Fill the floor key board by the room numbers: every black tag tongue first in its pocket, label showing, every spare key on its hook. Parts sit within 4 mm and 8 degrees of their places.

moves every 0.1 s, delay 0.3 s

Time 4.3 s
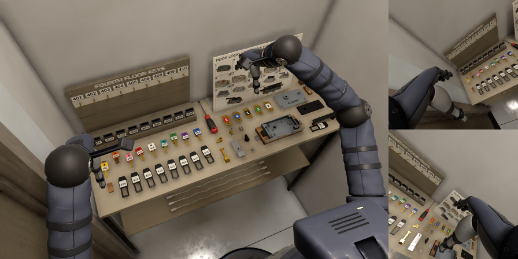C557 R547663407500600500459500591096t515488623i521606624m504606625r487607622l472604602e621661371 L442653326500600500541500409096t515512623i521394624m504394625r487393622l472396602e450658244

hold
Rm500498500
Ri498500500m500481499r500489501l500498501
Ri496500500m500456485r500458494l502476507
Ri495500500m502444462r502436467l506446496
Rm502458456r503448447l507438468
Ri498500500m502482468r502476456l504462454
Rl502488463
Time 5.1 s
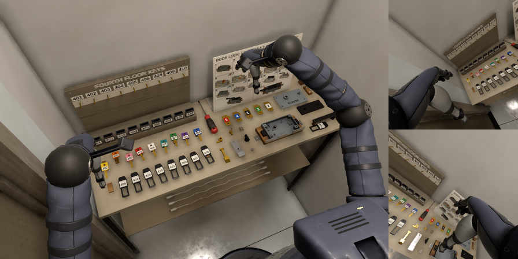C557 R547663407500600500459500591081t515488623i517606624m504562610r488563614l474578609e621661371 L442653326500600500541500409096t515512623i521394624m504394625r487393622l472396602e450658244

Rm500499494l500500484
Rm500500496r500501495l501500494
R500498500r500501496l501500498 L500498500
R500494500e500494500 L500494500e500494500
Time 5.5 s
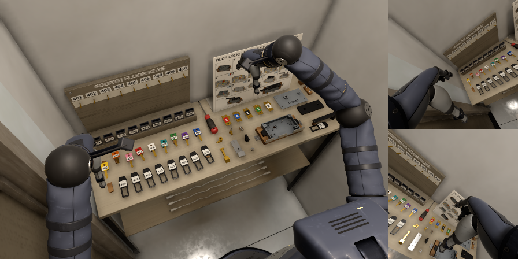C557 R547663407500600500459500591072t515488623i516605624m506544578r490539570l479539562e621661371 L442653326500600500541500409096t515512623i521394624m504394625r487393622l472396602e450658244

R500488500e500488500 L500488500e500488500
R501483499e501483500 L501483499e500483499
R501478499e499479499 L501478499e501480501
R500474500e498477498 L501474500e501477503
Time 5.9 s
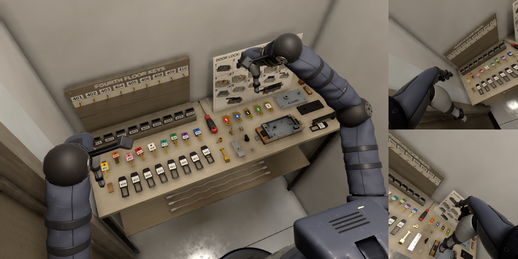C557 R547660408500600500459500591072t515488623i516605624m506544575r490540567l479539560e621659371 L442650326500600500541500409096t515512623i521394624m504394625r487393622l472396602e450655244

R500477500e499478499 L500477500e500478501
R500478500e500479500 L500478500e500478500
R500479500e500479500 L500479500e500479500
R500480500e500480500 L500480500e500480500
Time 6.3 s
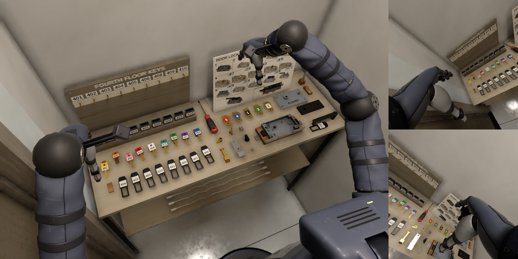C557 R547650407500600500459500591072t515488623i516605624m506544575r490540567l479539560e621649370 L442640326500600500541500409096t515512623i521394624m504394625r487393622l472396602e450646245

R501480500e501480500 L500480500e500480500
R501481500e501480501 L500480500e500480500
R500480500e500480500 L501479500e500479500
R500479500e499480500 L501479500e500480500
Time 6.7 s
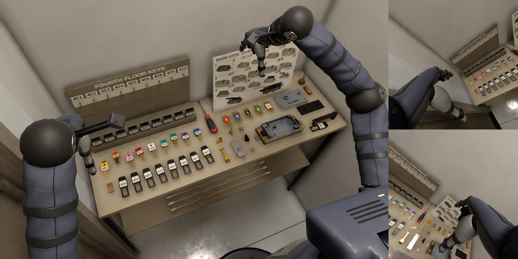C557 R547642407500600500459500591072t515488623i516605624m506544575r490540567l479539560e621641370 L442631326500600500541500409096t515512623i521394624m504394625r487393622l472396602e450637245

R500480500e500480500 L500480500e500480500
R500480500e501480500 L500481500e500481499
R500480500e501480500 L500481500e500481499
R500480499e500480500 L500480500e500480500
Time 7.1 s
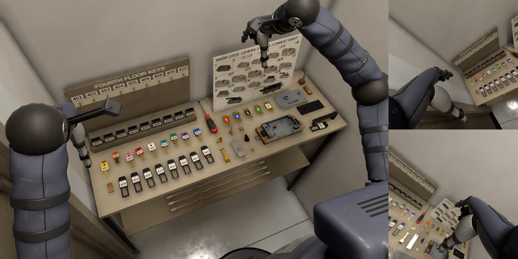C557 R547633407500600500459500591072t515488623i516605624m506544575r490540567l479539560e621632370 L442622326500600500541500409096t515512623i521394624m504394625r487393622l472396602e450628245

R500480499e500481500 L500480500e500480500
R501480500e500481500 L501480500e500480500
R501480500e500481500 L501480500e500480500
R500483500e501482501 L500482500e499482499
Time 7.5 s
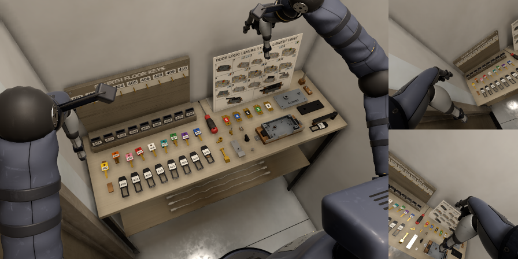C557 R547624407500600500459500591072t515488623i516605624m506544575r490540567l479539560e621623370 L442614326500600500541500409096t515512623i521394624m504394625r487393622l472396602e450619245

R500488500e503485502 L500487500e498485497
R500494500e502491502 L500494499e498492497
hold
hold
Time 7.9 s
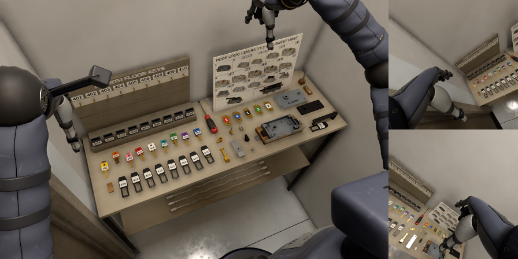C557 R547617407500600500459500591072t515488623i516605624m506544575r490540567l479539560e621616371 L442607326500600500541500409096t515512623i521394624m504394625r487393622l472396602e450612244

hold
hold
Rt500501500i500499500 L501499500
R497504498498499503500t500509501i500491501 L503498501
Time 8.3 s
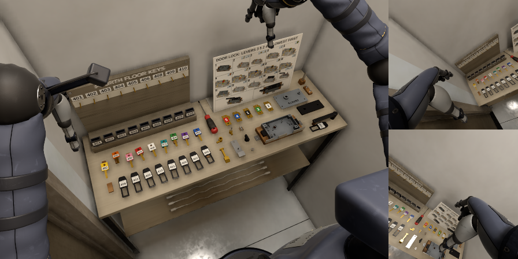C557 R547617407500600500459500591072t515488623i516605624m506544575r490540567l479539560e621615371 L442607326500600500541500409096t515512623i521394624m504394625r487393622l472396602e450611244

R492509497494498507500t500511501i500488501 L506497501
R486516494490498512500t500515501i500484501 L511495503
R481521491486498516500t500513500i500486500 L516493505
R478524486481497520500t500513500i500487500 L522491506
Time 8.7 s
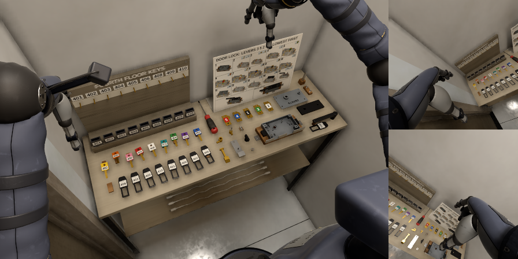C557 R545619406495600496458502591060t515495624i516597625m506544575r490540567l479539560e622617372 L443606326500600500541500409096t515512623i521394624m504394625r487393622l472396602e450611244

R478523482476498522500t500513500i500487500 L527489507
R480519480474500523500t500513500i500493500 L532487507
R483514479472501523500i500495500 L536485508e511482509
R486509479470502522500t500502500i500496500 L540484509e513479510
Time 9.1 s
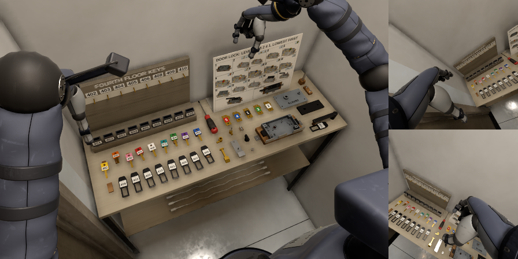C557 R535628400469590470453513587036t515511624i516580625m506544575r490540567l479539560e624630376 L451603328500600500541500409096t515512623i521394624m504394625r487393622l472396602e452607247

R490505481468503521500t500502500 L543483510e515479513
R494501483467504519500t500502500i500496500m500500499r500500499l500500499 L545482511e517478516
R497498486466505518500t501513498i501488498m500500497r500500497l500500498 L547481511e520477517
R500495490465505517500t500503500i500497500m500500499r500500499l500501500 L548480511e523476518
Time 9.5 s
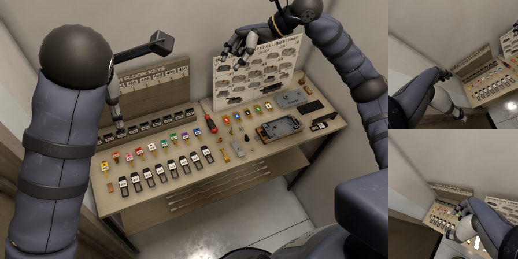C557 R527631390443555440448533579025t515519624i516574625m506544575r490540567l479539560e627648378 L468596332500600500541500409096t515512623i521394624m504394625r487393622l472396602e457599251

R503494494464506516500t500498500i499503500m500500501 L548480511e525476519
R506492499464506514500t499494501r500500501l500500501 L548480512e527477519
R509493503464506513500 L548481512e529478519
R511495507464506512500 L546482511e531480518
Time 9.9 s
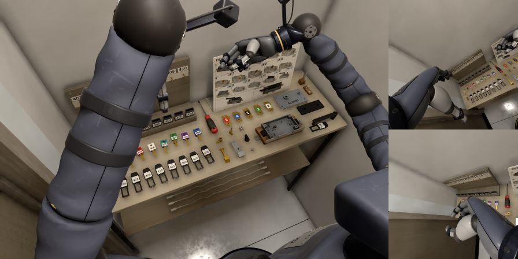C557 R526627385429504430443555561017t515524624i516569625m506544573r490540565l479539559e631664376 L488588336500600500541500409096t515512623i521394624m504394625r487393622l472396602e467589259

R512496510463506511500 L543483510e531482517
R513498514463506510500 L540484509e531484516
R515501517464506509500 L537485508
R515504519465506508500 L533487507
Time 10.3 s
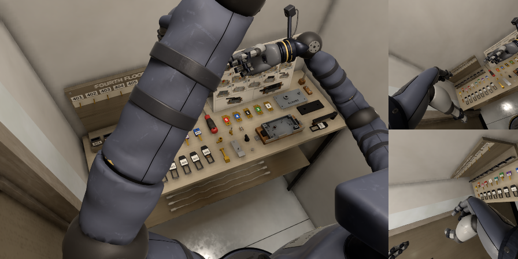C557 R530623388427456448435569532023t515521624i515573625m506544574r490540566l478539560e637677372 L508580341500600500541500409096t515512623i521394624m504394625r487393622l472396602e480580267

R516507520465506507500 L528489507
R517511521465506507500 L523491506
R517514522466506507500 L518492504
R517518521466506506500 L512495502
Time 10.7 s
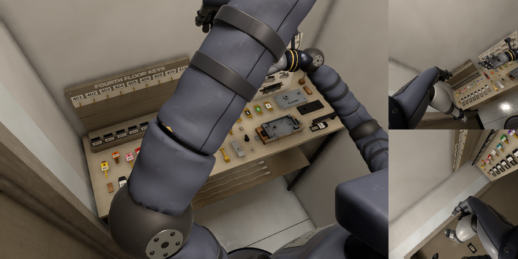C557 R537623398431429486428569501023t515521624i515573625m506544574r490540566l478539560e644685367 L523574344500600500541500409096t515512623i521394624m504394625r487393622l472396602e492575273

R517521520466506505500 L507497501
R517525520467506505500
R517528519468506505500
R517531517468506504500
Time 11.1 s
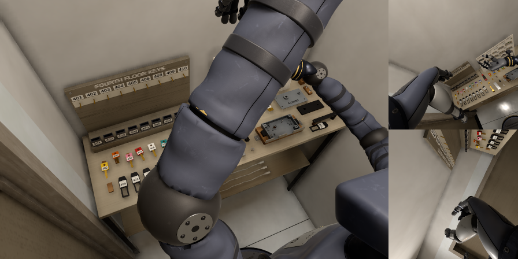C557 R545631409439427530421556476023t515521625i515573625m506544574r490540566l478539560e654688362 L529572345500600500541500409096t515512623i521394624m504394625r487393622l472396602e498574275

R517532514468507503500
R518534512469507503500 L500500500
R520536510470507504500
R519539508470507503500
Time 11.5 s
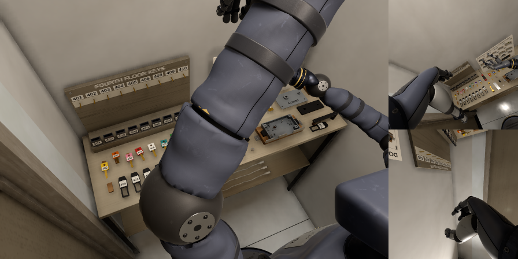C557 R553644417448446567414535462023t515521624i515573625m506544574r490540566l478539560e668679360 L529572345500600500541500409096t515512623i521394624m504394625r487393622l472396602e498574275

R520541506470508502500
R520542502470508501500
R519543498470508501500
R519542494471508501500
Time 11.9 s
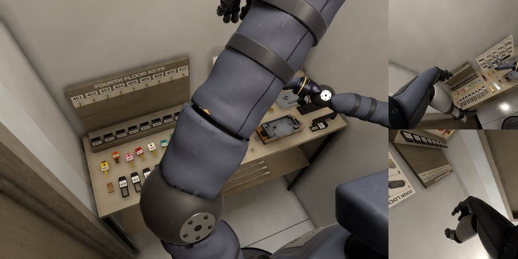C557 R562662422459479589409512461023t515521624i515573625m506544574r490540566l478539560e677664358 L529572345500600500541500409096t515512623i521394624m504394625r487393622l472396602e498574275

R520542491472509500500
R520542488472509500500
R520542485472509500500
R520542482473509499500
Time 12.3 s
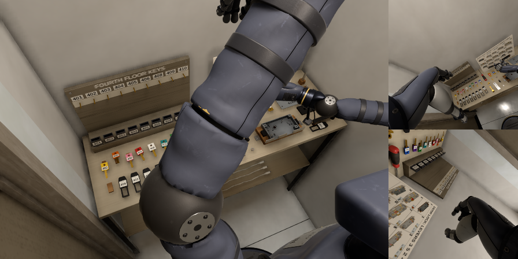C557 R571682420471518594404495471023t515521624i515573625m506544574r490540566l479539560e682658356 L529572345500600500541500409096t515512623i521394624m504394625r487393622l472396602e498574275

R520540479474510498500
R521539475474510497500
R522537473474510497500
R522535470474511496500e506493495
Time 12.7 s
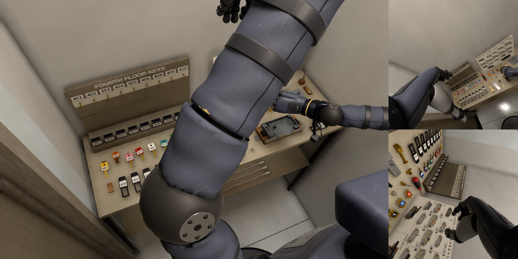C557 R580701412484554583401488489023t515521624i515573625m506544574r490540566l479539560e685655353 L529572345500600500541500409096t515512623i521394624m504394625r487393622l472396602e498574275

R521533468475511496500e504494496
R520528468477510496500
R518524471480508496500
R514516478486506496500
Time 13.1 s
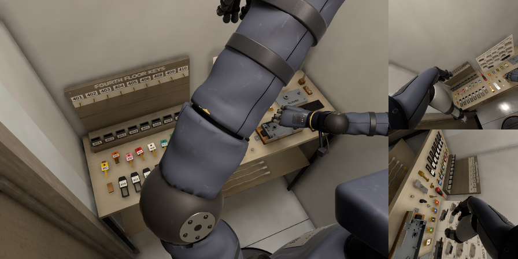C557 R590718398498581558401491509023t515521624i515573625m506544574r490540566l478539560e688653350 L529572345500600500541500409096t515512623i521394624m504394625r487393622l472396602e498574275

R509511485491504497500
R504505492495502498500
hold
hold
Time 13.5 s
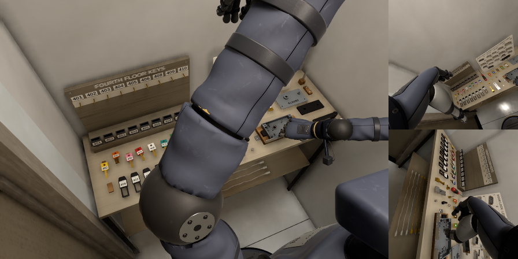C557 R596726387507592538402499519023t515521624i515573625m506544574r490540566l479539560e690653348 L529572345500600500541500409096t515512623i521394624m504394625r487393622l472396602e498574275

hold
hold
R500500500 B500500504
B500500512
B499500522
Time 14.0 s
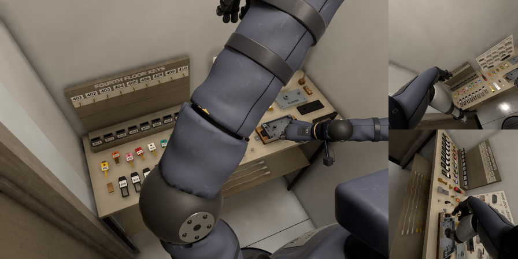C557 R597726387508593537402500520023t515521625i515573625m506544574r490540566l479539560e690653348 L529572345500600500541500409096t515512623i521394624m504394625r487393622l472396602e498574275

B499500531
B499500538
R498499499 B499500546
R498500500 B498500553
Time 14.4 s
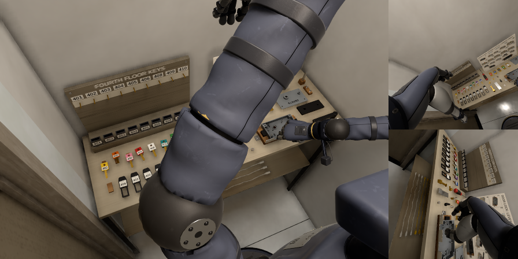C557 R591726387506593537401500515023t515521625i515573625m506544574r490540566l479539560e684653354 L526572343500600500545500411096t515512623i521394624m504394625r487393622l472396602e497574270

L499500499 B498500560
B498500566
B498500571
B498500575
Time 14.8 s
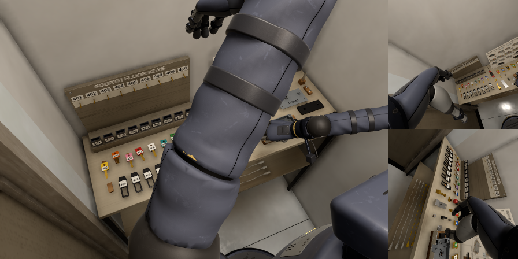C557 R572726387501593538400500501023t515521625i515573625m506544574r490540566l479539560e668653368 L514572333500600500557500418096t515512623i521394624m504394625r487393622l472396602e496574256

B498500578
B498500581
B498500583
R500499499 L500499499 B498500584
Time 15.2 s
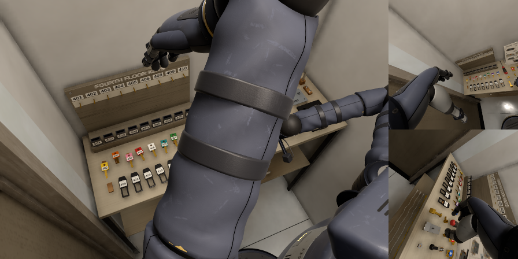C557 R545726381493593537402500480023t515521624i515573625m506544574r490540566l479539560e642653383 L499572316500600500573500432096t515512623i521394624m504394625r487393622l472396602e499574237

B497500584
B497500582
B498500580
B498500577
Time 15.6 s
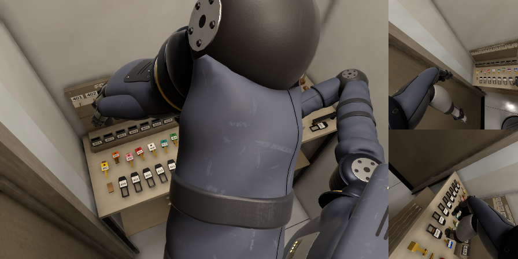C557 R516726367484593534410500456023t515521624i515573625m506544574r490540566l479539560e609653393 L487572293500600500588500452096t515512623i521394624m504394625r487393622l472396602e507574216

B498500573
B498500568
B498500562
L501500500 B498500556
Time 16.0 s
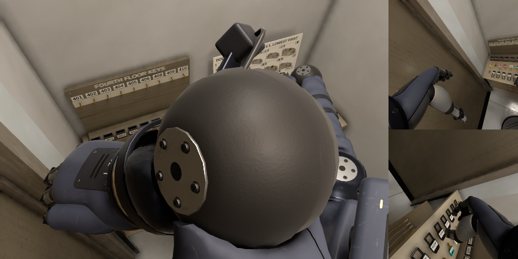C557 R492726347476593529423500436023t515521624i515573625m506544574r490540566l479539560e577653395 L482572269500600500597500474096t515512623i521394624m504394625r487393622l472396602e518574199

B499500549
R501500501 L501500501 B499500542
B499500533
B499500525
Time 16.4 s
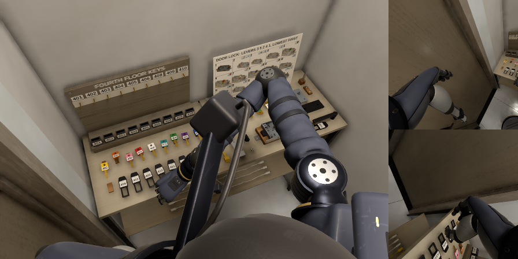C557 R478726329471593525436500424023t515521624i515573625m506544574r490540566l479539560e554653392 L482572250500600500600500492096t515512623i521394624m504394625r487393622l472396602e529574188

L500500502 B499500516
R501500502
B502500497
B506500486
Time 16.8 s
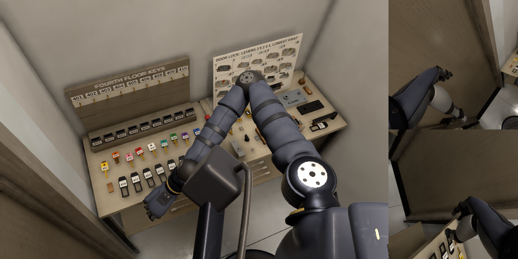C557 R472726319469593522443500418023t515521624i515573625m506544574r490540566l479539560e544653389 L483572240500600500600500501096t515512623i521394624m504394625r487393622l472396602e535574184

B512500474
L497500501 B517499461
R498501501 B521499451
L498501503 B525499443
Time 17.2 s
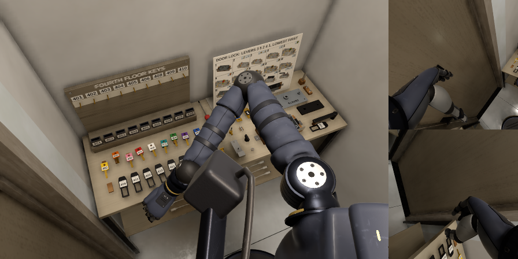C557 R472726321469593522441500419023t515521625i515573625m506544574r490540566l479539560e546653390 L482571242500600500600500499096t515512623i521394624m504394625r487393622l472396602e530574186

B529498436
R501500501 B532498428
R500500501499501500500 B533498424
B534497422
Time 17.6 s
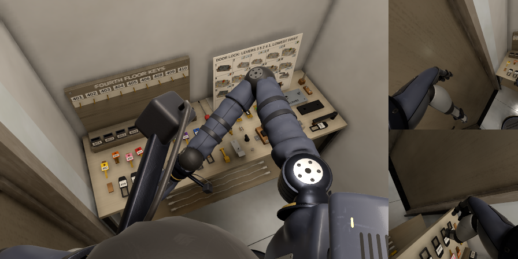C557 R473726338473593527430500428023t515521624i515573625m506544574r490540566l479539560e559653396 L471572259500600500599500484096t515512623i521394624m504394625r487393622l472396602e510574197

R500500501500500500500 L500500501 B535497420
B535497422
B534497426
B532498430
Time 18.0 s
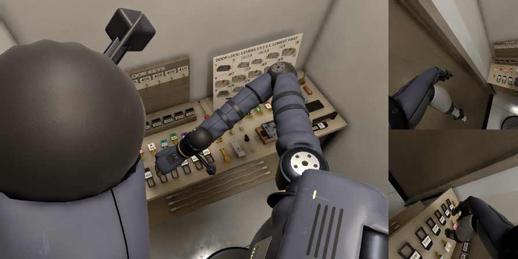C557 R481726363480593532415500447023t515521624i515573625m506544574r490540566l478539560e578653399 L461572286500600500592500462096t515512623i521394624m504394625r487393622l472396602e484574218

R501500499 B529498436
B526498442
B522499451
R500499499 B517499463
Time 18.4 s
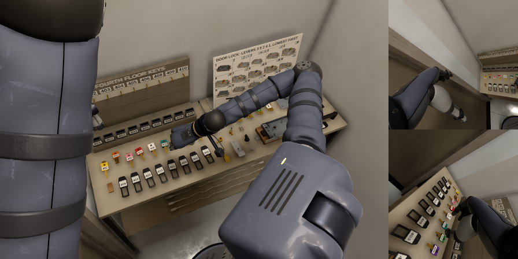C557 R494726385487593535406500467023t515521624i515573625m506544574r490540566l479539560e596653399 L457572315500600500582500443096t515512623i521394624m504394625r487393622l472396602e465574241

B512499473
L500499496 B507499484
R499499498
hold
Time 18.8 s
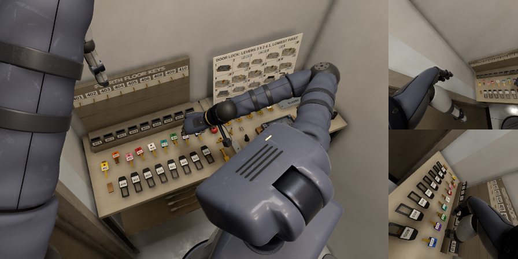C557 R504726397492593536402500480023t515521624i515573625m506544574r490540566l479539560e605653397 L458572333500600500573500432096t515512623i521394624m504394625r487393622l472396602e456574256

hold
hold
hold
R503504500497499499500 B500500500
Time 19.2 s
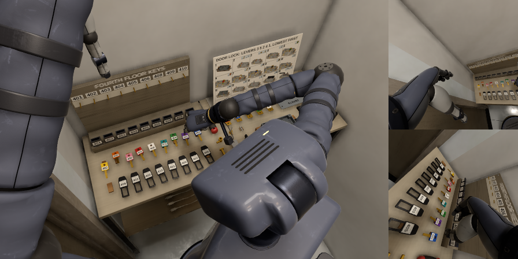C557 R505726398493593537402500481023t515521624i515573625m506544574r490540566l479539560e605653397 L458572334500600500572500431096t515512623i521394624m504394625r487393622l472396602e456574257

R506509498493497497500
R511516497487495495500
R515521497482494494500
R517524497480494494500
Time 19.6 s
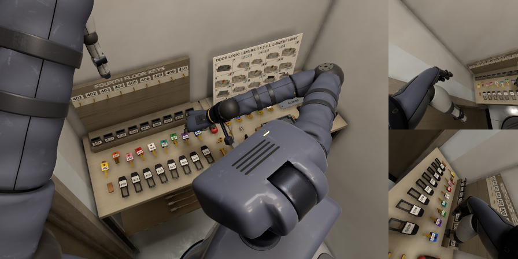C557 R505727398494594534402501480023t515521624i515573625m506544574r490540566l479539560e606653397 L458572334500600500572500431096t515512623i521394624m504394625r487393622l472396602e456574257

R516524497480493494500e497507501
R516525496480493494500e493514502
R517526495479493493500e491515503
R515522495481493494500e488514504
